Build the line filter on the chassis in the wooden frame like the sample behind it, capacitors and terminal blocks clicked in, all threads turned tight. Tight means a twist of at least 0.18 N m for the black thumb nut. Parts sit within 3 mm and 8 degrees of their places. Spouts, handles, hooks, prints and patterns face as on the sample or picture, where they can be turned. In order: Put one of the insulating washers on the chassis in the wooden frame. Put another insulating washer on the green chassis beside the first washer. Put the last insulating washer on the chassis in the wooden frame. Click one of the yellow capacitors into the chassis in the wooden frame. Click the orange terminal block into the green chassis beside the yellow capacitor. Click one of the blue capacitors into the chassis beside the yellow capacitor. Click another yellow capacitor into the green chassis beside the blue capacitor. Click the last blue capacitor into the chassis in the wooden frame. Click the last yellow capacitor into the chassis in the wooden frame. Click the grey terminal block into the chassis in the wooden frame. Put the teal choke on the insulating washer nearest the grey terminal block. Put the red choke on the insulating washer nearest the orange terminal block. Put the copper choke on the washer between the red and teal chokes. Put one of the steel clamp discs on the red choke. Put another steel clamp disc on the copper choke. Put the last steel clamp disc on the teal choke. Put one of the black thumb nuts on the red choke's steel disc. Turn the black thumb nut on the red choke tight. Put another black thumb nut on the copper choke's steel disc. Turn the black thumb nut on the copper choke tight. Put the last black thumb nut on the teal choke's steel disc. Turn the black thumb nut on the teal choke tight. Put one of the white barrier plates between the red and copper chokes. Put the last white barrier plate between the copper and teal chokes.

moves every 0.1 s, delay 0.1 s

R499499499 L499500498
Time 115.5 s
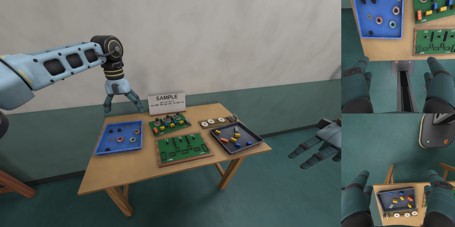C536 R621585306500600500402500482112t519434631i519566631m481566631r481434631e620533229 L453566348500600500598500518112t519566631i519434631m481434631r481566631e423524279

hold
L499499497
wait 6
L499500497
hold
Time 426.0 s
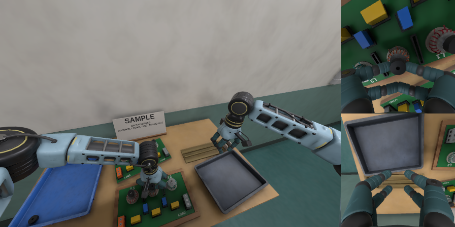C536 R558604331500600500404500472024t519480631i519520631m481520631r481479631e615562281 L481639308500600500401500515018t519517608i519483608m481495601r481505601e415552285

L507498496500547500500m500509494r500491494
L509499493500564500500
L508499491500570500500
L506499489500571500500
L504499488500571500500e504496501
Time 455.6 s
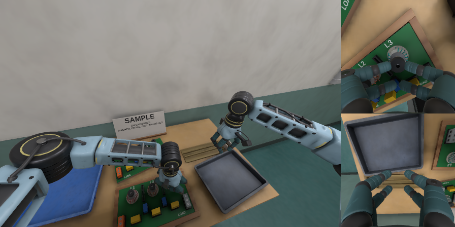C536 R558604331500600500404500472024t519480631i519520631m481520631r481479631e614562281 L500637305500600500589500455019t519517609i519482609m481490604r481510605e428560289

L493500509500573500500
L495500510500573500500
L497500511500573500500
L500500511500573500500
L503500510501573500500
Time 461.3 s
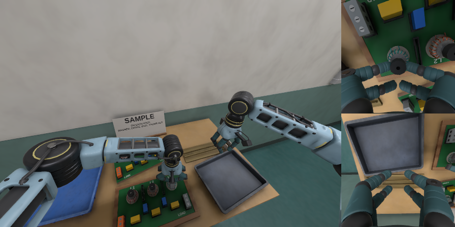C536 R558603331500600500404500472024t519480631i519520631m481520631r481479631e614562281 L502638314500600500400500500020t519518608i519482609m481490604r481509604e431565289

L507499497500548500500
L509499495500565500500
L509499493500571500500
L508499490500573500500
L506499489500573500500
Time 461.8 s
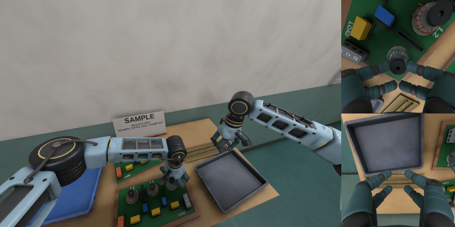C536 R558604331500600500404500472024t519480631i519520631m481520631r481479631e614562281 L505638313500600500431500572019t519518609i519482609m481491604r481509604e434564290

L503499488500573500500
L501499487500573499500
L498499487500573499500
L496500488500573500500
L493500489501573500500
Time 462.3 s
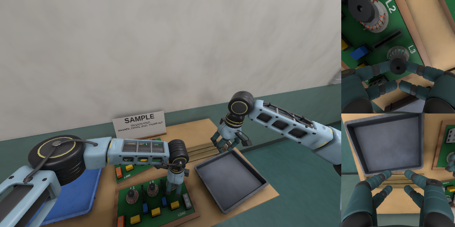C536 R558603331500600500404500472024t519480631i519520631m481520631r481479631e614562281 L506638308500600500535500594019t519518609i519482609m481491604r481509604e434563290

L491500490500573500500
L489499492500573500500
L488499495500573500500
L488499498500573500500e492494499
L488500500500573500500e493494499
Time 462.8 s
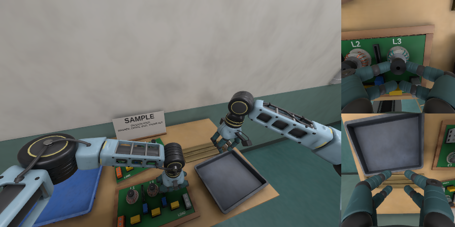C536 R558604331500600500404500472024t519480631i519520631m481520631r481479631e614562281 L502638305500600500600500509019t519518609i519482609m481491604r481509604e430562289

L488500503500573500500e493494499
L489500505500573500500
L491499507500573500500
L493499509500573500500
L495500510500573500500
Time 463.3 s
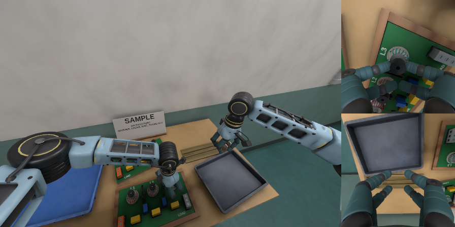C536 R558604331500600500404500472024t519480631i519520631m481520631r481479631e614563281 L498638307500600500552500414019t519518609i519482609m481491604r481509604e427560289

L498500510500573500500
L501500510500573500500
L503500510500573500500
L505499509500573500500
L507499507500569500500t500495497i500508496
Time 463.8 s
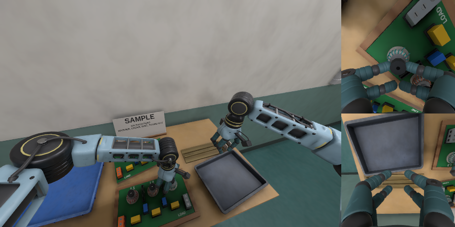C536 R558604331500600500404500472024t519480631i519520631m481520631r481479631e614563281 L498639312500600500446500416019t519517609i519482609m481491604r481509604e428560289

L505500504501548500500t500498499i500503499
L503500501501525499500t500501500i500499500m500499500r500501500
Lt500503500i500497500m500497500r500503500
Lt500505500i500495500m500494501r500505501
Lt500506500i500494500m500489503r500511503
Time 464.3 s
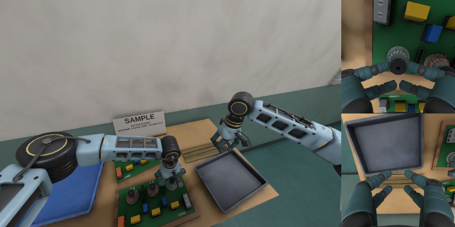C536 R558604331500600500404500472024t519480631i519520631m481520631r481479631e614563281 L500639314500600500410500456024t519520609i519480609m481490604r481510604e430560290

L499499499t500503500i500496500m500490504r500510504
L499499499i500499500m500492503r500509503
Lt500499500i500501500m500495502r500505502
hold
hold
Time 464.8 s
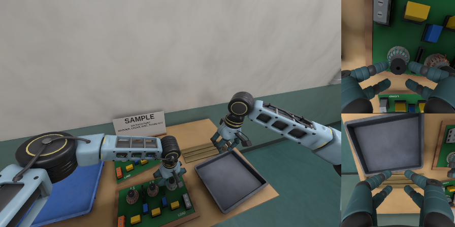C536 R558604331500600500404500472024t519480631i519520631m481520631r481479631e614563281 L500639314500600500410500456031t519524609i519476609m481478608r481522608e430560290

L496499497500475500500m500499501r500501501
L493499494500450500500
L492499491500433500500e493497499
L493499489500429500500e494497499
L496499488500427500500e495499499
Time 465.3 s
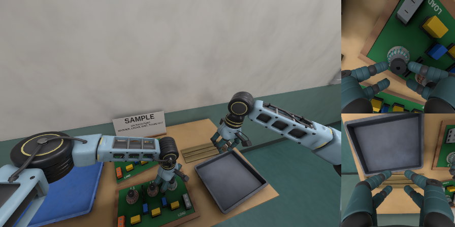C536 R558604331500600500404500472024t519480631i519520631m481520631r481479631e614562281 L498638312500600500449500414031t519523609i519477609m481477609r481523609e429560289

L498500487500427500500e496501499
L501500487500427500500e500502500
L503500488500427500500e500500500
L505500489500427499500
L507499491500427499500
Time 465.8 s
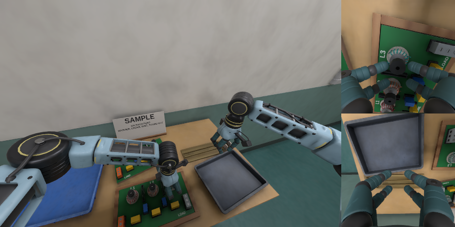C536 R558604331500600500404500472024t519480631i519520631m481520631r481479631e614562281 L498638307500600500555500417031t519523609i519477609m481477609r481523609e427559289

L509499493500427500500
L510499495500427500500
L511500498500427500500
L511500501500427500500
L510500503500427500500
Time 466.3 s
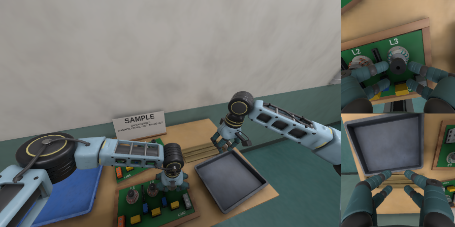C536 R558604331500600500404500472024t519480631i519520631m481520631r481479631e614562281 L502638305500600500599500513031t519523609i519477609m481477609r481523609e430561290

L509499505500427500500
L507499507501427500500
L506499508501427500500
L503500509501427500500
L501500510500427500500e504501500
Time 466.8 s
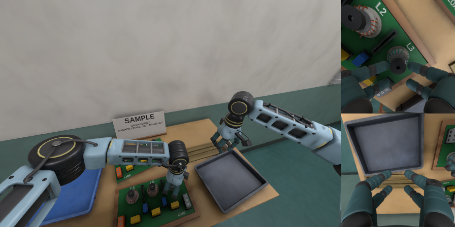C536 R558604331500600500404500472024t519480631i519520631m481520631r481479631e614562281 L506638308500600500531500595031t519523609i519477609m481477609r481523609e434563290

L498499511500427499500
L496499510500427500500
L493499509500427500500
L491500507500427500500
L489500505501427500500
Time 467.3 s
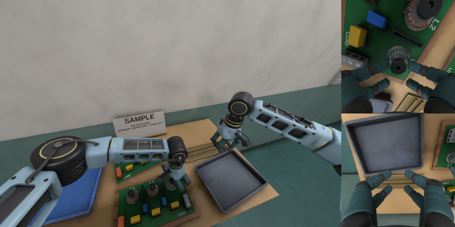C536 R558604331500600500404500472024t519480631i519520631m481520631r481479631e614563281 L505638313500600500428500569031t519523609i519477609m481477609r481523609e435564290

L489500503501431500500t500495500i500505500m500505500r500495500
L492499501500452500500
L496499499500476500500t500495500i500505500m500505500r500495500
Lt500499500i500505500m500505500r500495500
Li500500499m500505500r500495500
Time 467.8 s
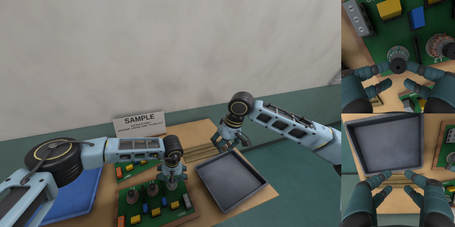C536 R558604331500600500404500472024t519480631i519520631m481520631r481479631e614563281 L502638314500600500400500501023t519519610i519481610m481482609r481518609e432565289

L499500499500500500500t500497498i500504497m500503498r500498498
Lt500494496i500507495m500504496r500496496
Lt500493496i500510494m500506495r500494495
hold
Lt500493497i500510495m500504498r500496498
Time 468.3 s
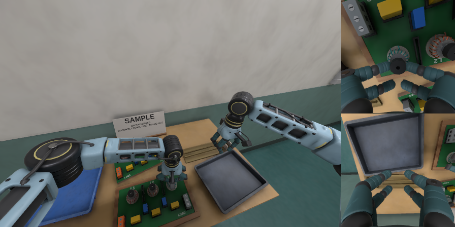C536 R558604331500600500404500472024t519480631i519520631m481520631r481479631e614563281 L502638314500600500400500500020t519518608i519482609m481489605r481511605e431565289

L500499498500504500500
L503499498500525500500m500501500r500499500
L507499497500548500500
L509499495500565500500
L509499492500571500500
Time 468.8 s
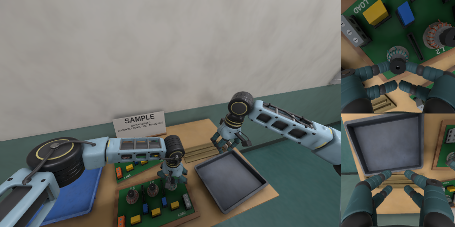C536 R558604331500600500404500472024t519480631i519520631m481520631r481479631e614562281 L503638314500600500407500536020t519517609i519482609m481491604r481509604e433565289

L508499490500573500500
L506499489500573500500
L503499487500573499500
L501499487500573499500
L498499487500573500500
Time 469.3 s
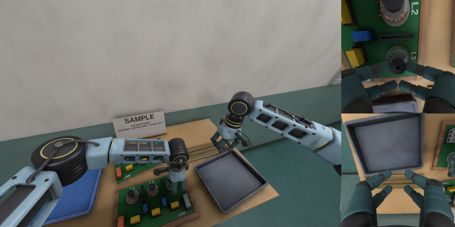C536 R558604331500600500404500472024t519480631i519520631m481520631r481479631e614562281 L506638310500600500491500600020t519517609i519482609m481491604r481509604e435564290

L495500488501573500500
L492500489501573500500
L490500491500573500500
L489499493500573500500
L488499495500573500500
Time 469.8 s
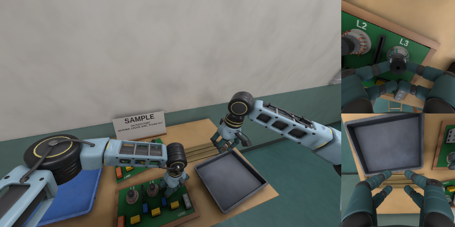C536 R558604331500600500404500472024t519480631i519520631m481520631r481479631e614563281 L504639306500600500586500551020t519517609i519482609m481491604r481509604e432563290

L487500498500573500500
L487500500500573500500
L488500503500573500500
L489499506500573500500
L491499508500573500500
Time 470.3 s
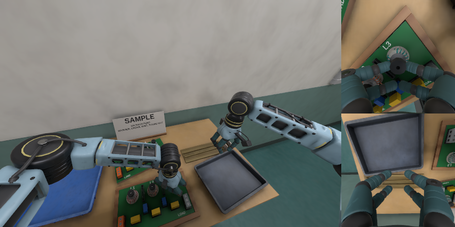C536 R558604331500600500404500472024t519480631i519520631m481520631r481479631e614563281 L499639306500600500583500445020t519517609i519482609m481491604r481509604e428561289

L493500509500573500500
L496500510500573500500
L498500511500573500500
L501499511500573500500
L503499510500573500500
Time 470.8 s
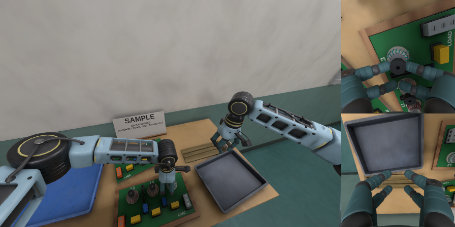C536 R558604331500600500404500472024t519480631i519520631m481520631r481479631e614563281 L497639310500600500487500401020t519517609i519482609m481491604r481509604e427560289

L506500509500573500500e511498502
L507500507500569500500t500495497i500508495
L506500504501548500500t500498499i500503499
L503500501501524500500t500501500i500499500m500499500r500501500
Lt500503500i500497500m500497500r500503500
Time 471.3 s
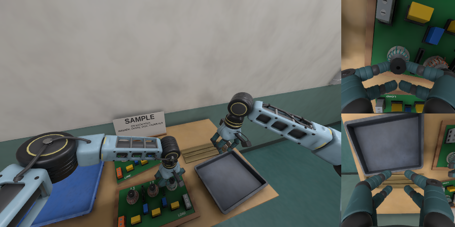C536 R558605331500600500404500472024t519480631i519520631m481520631r481479631e614563281 L500639314500600500412500453021t519518609i519481609m481491604r481509604e430560290

Lt500505500i500495500m500494501r500506501
Lt500506500i500494500m500489503r500511503
L499499499500500500500t500504500i500497500m500490504r500510504
L499499499t500501500m500492503r500508503
Lt500499500i500501500m500495502r500505502
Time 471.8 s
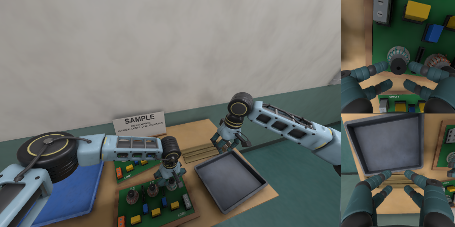C536 R558605331500600500404500472024t519480631i519520631m481520631r481479631e614563281 L500639314500600500410500456033t519525609i519476610m481481607r481519607e431560290

hold
Lt500499500m500498501r500502501
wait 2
L496499496500475500500
L493499493500450500500
L492499491500433500500
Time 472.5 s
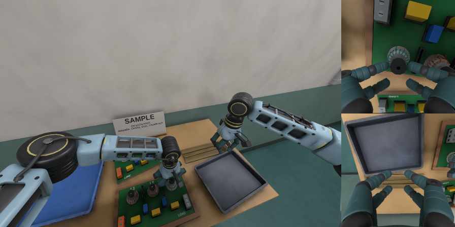C536 R558605331500600500404500472024t519480631i519520631m481520631r481479631e614563281 L499639313500600500414500450030t519523609i519477610m481477609r481523609e430560290

L493499489500429500500
L496500488500427500500
L498500488500427500500
L501500488500427500500
L503499488500427500500e500500500
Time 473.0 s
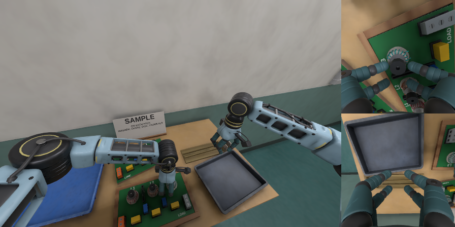C536 R558605331500600500404500472024t519480631i519520631m481520631r481479631e614563281 L497639309500600500502500400030t519523609i519477610m481477609r481523609e427560289

L505499489500427500500e504498501
L507499491500427500500e505501501
L509500493500427500500e506503501
L511500495500427500500
L511500498501427500500
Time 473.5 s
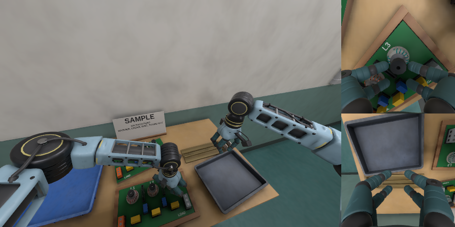C536 R558604331500600500404500472024t519480631i519520631m481520631r481479631e614563281 L500639305500600500591500458030t519523609i519477610m481477609r481523609e429560289

L511499500501427500500
L510499502500427500500
L509499505500427500500
L507500507500427500500
L506500509501427500500
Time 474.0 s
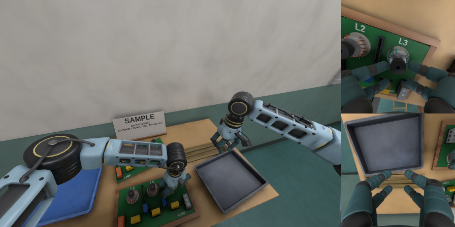C536 R558604331500600500404500472024t519480631i519520631m481520631r481479631e614563281 L505639306500600500577501564030t519523609i519477610m481477609r481523609e433562290

L503500510501427500500
L500499510501427500500
L497499510501427500500
L496499509500427499500e499500500
L493500509500427499500
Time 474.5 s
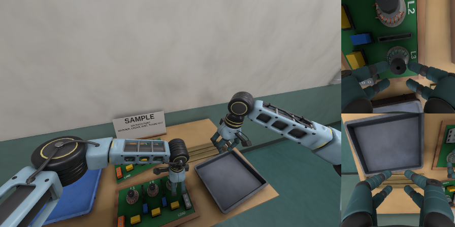C536 R558604331500600500404500472024t519480631i519520631m481520631r481479631e614563281 L506639311499600500476500597030t519523609i519477610m481477609r481523609e435564290

L491499507500427500500
L489499505500427500500
L489499503500431500500t500495500i500505500m500505500r500495500
L492500501500452500500
L496500500500476500500t500495500i500505500m500505500r500495500
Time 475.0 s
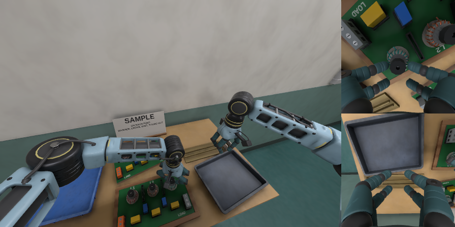C536 R558604331500600500404500472024t519480631i519520631m481520631r481479631e614562281 L503638314500600500402500521029t519522609i519478610m481478609r481522609e432564290

Lt500497500i500501499m500505500r500495500
Lt500500499i500500499m500505500r500495500
Lt500498498i500504497m500502498r500498498
Lt500495497i500508496m500504497r500496497
Lt500493496i500511494m500506495r500494495
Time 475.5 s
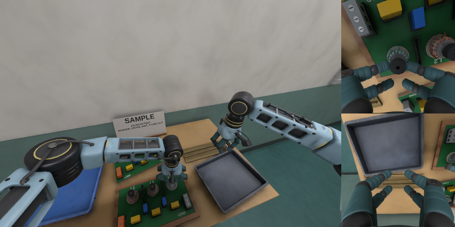C536 R558604331500600500404500472024t519480631i519520631m481520631r481479631e614562281 L502638314500600500400500500023t519519609i519480609m481485609r481515609e432565289

hold
Lt500493497i500510495
L500499499500503500500r500498500
L503499498500524500500
L507499497500548500500
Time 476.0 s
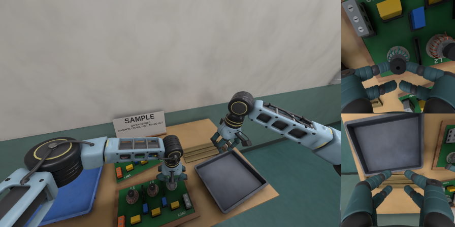C536 R558604331500600500404500472024t519480631i519520631m481520631r481479631e614562281 L502638314500600500400500502020t519518609i519482609m481491604r481509604e432565289

L509499495500565500500
L509499492500571500500
L508499490501573500500
L506500489500573500500
L503500488500573500500
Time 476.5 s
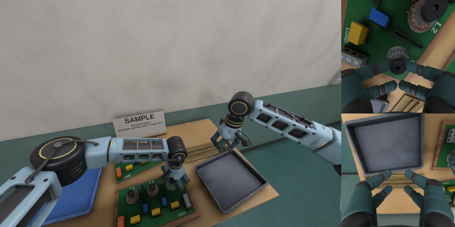C536 R558604331500600500404500472024t519480631i519520631m481520631r481479631e614562281 L505638312500600500439500579020t519518609i519482609m481491604r481509605e434564290

L501499487500573500500
L498499487500573500500
L495500487500573500500
L493500489500573500500
L491500490500573500500
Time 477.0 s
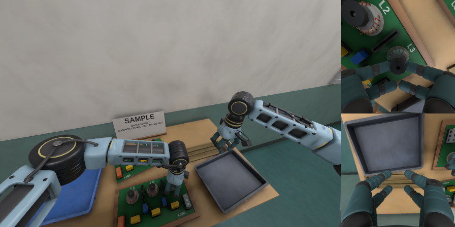C536 R558604331500600500404500472024t519480631i519520631m481520631r481479631e614562281 L506639307500600500545500589020t519518609i519482609m481491604r481509605e434563290

L489499493500573500500
L488500495500573500500
L488500498500573500500
L488500500500573500500
L488500503500573500500
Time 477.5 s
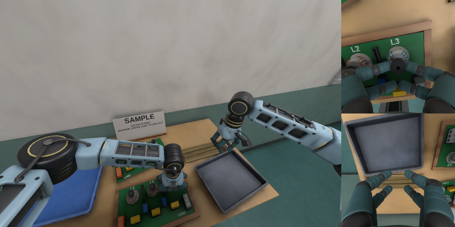C536 R558604331500600500404500472024t519480631i519520631m481520631r481479631e614562281 L502639305500600500600500498020t519518609i519482609m481491604r481509605e430561289

L489500505500573500500
L491500507500573500500
L493499509500573500500
L495499510500573500500
L498500510500573500500
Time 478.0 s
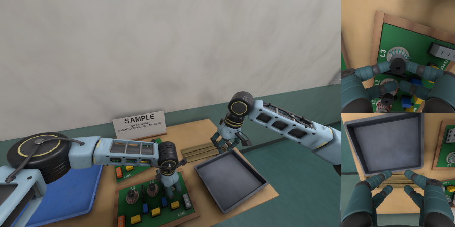C536 R558604331500600500404500472024t519480631i519520631m481520631r481479631e614563281 L498639308500600500542500409020t519518609i519482609m481491604r481509605e427560289

L501500510500573500500
L503500510500573500500e509497502
L506500509501573500500
L507500507501569500500t500495497i500507496m500500501
L505500504501548500500t500498499i500503499m500500501
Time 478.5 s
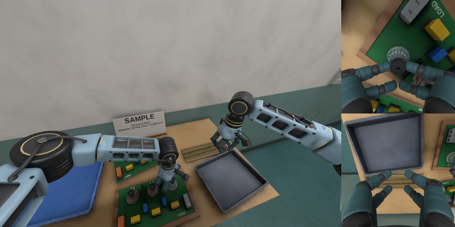C536 R558604331500600500404500472024t519480631i519520631m481520631r481479631e614562281 L498638312500600500437500423020t519518609i519482609m481491604r481509605e429559289

L503500501500525500500t500501500i500499500m500499500r500501500
Lt500503500i500497500m500497500r500503500
Lt500505500i500495500m500495500r500506501
L499500499t500506500i500494500m500490503r500511503
Lt500504500i500497500m500490504r500511503
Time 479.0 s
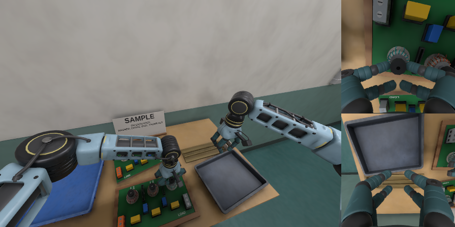C536 R558603331500600500404500472024t519480631i519520631m481520631r481479631e614562281 L500638314500600500410500457026t519521609i519479610m481488604r481511605e431559290

L499499499t500501500i500500499m500492504r500508503
Lt500499500m500495502r500505502
Lm500497501
hold
hold
L496499496500476500500
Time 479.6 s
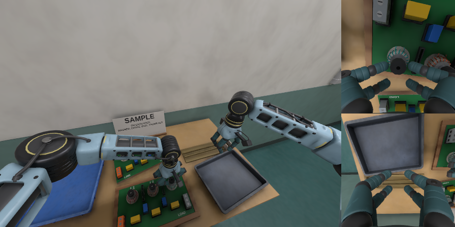C536 R558603331500600500404500472024t519480631i519520631m481520631r481479631e614562281 L500638314500600500410500456031t519524609i519477609m481478609r481522609e431559290

L493499494500451500500
L492499491500434500500
L493500490500430500500
L495500489500429500500
L498500488500429500500
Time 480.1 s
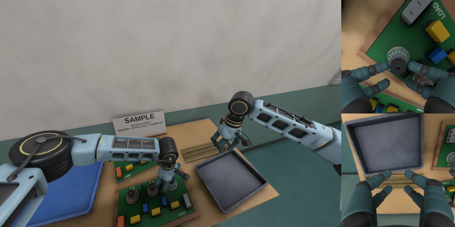C536 R558603331500600500404500472024t519480631i519520631m481520631r481479631e614562281 L498638311500600500457500410031t519524609i519477609m481477609r481523609e428559289

L500499487500429500500
L503499488500428500500
L505499489500428500500
L507500491500429500500
L509500492500429500500
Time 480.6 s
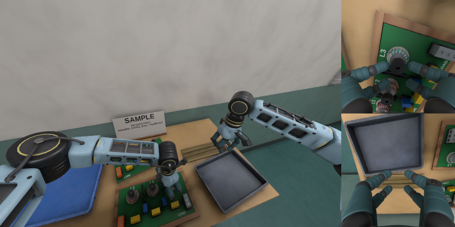C536 R558603331500600500404500472024t519480631i519520631m481520631r481479631e614562281 L498638307500600500561500421031t519524609i519477609m481477609r481523609e427560289

L510499494500429500500e508501501
Re500499501 L511499497500429500500e511501501
L511499500500429500500
L510500502501429500500
L509499504501428500500
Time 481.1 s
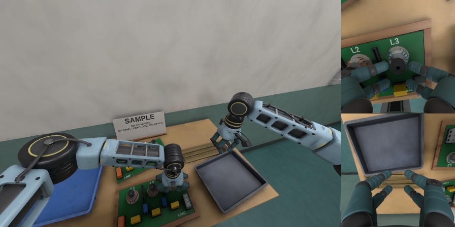C536 R558604331500600500404500472024t519480631i519520631m481520631r481479631e614562281 L503639305500600500598500517031t519524609i519477609m481477609r481523609e431561290

L507500506500428500500
L506500507500429499500
L504499509500429500500
L502499510501429500500
L499499510500429500500
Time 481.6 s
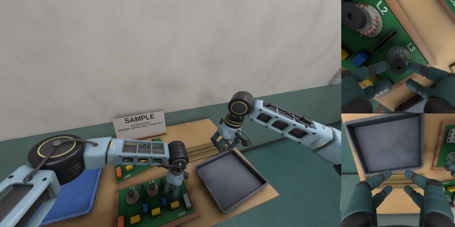C536 R558604331500600500404500472024t519480631i519520631m481520631r481479631e614562281 L506638308500600500530500596031t519524609i519477609m481477609r481523609e434563290

L497500510501429500500
L494500509500429500500
L492500508500429500500
L491499506500429500500
L490499505501433500500t500495499i500505500m500505500r500495500
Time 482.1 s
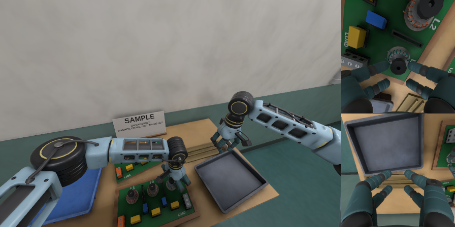C536 R558604331500600500404500472024t519480631i519520631m481520631r481479631e614562281 L505639313500600500429500570031t519524609i519477609m481477609r481523609e434565290

L492499502501453500500t500495499
L496500500500476500500t500495500r500495500
Lt500495500i500505500m500505500r500495500
Lt500501500i500499500r500495500
Lt500497498i500505498m500504498r500496498
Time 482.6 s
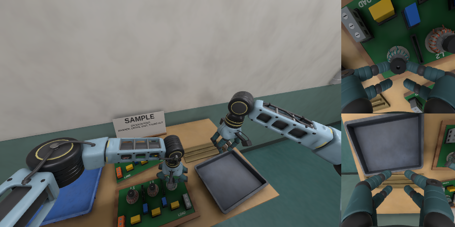C536 R558604331500600500404500472024t519480631i519520631m481520631r481479631e614562281 L502638314500600500401500514022t519519609i519481609m481483609r481517609e432565289

Lt500491493i500514490m500511491r500489491
Lt500485488i500521482m500517484r500483484
L499499499t500485488i500521481m500516485r500484485
Lt500484489i500522482m500511493r500490493
L500498499500504500500m500509496r500492496
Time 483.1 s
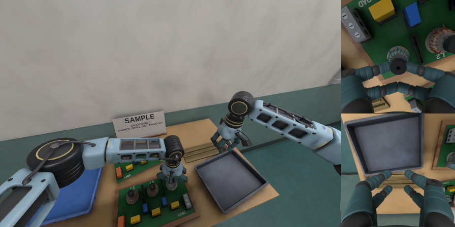C536 R558604331500600500404500472024t519480631i519520631m481520631r481479631e614562281 L502639314500600500401500514018t519517607i519483608m481495600r481505600e432565289

L503498497500524500500
L507499496500547500500m500509494r500491494
L508499493500563500500e507495501
L508499491500569500500e507495501
L506499490500571500500i500522481m500509492r500490491e506495501
